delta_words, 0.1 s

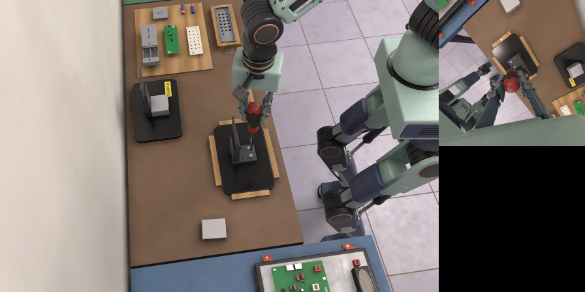R 65 795 578, 1 100 1, -98 0 20, 31. Base. Camera 1809, -2 85 52, 100 2 0

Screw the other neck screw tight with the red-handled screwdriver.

R near 3 ccw 28 close 31 B500500500
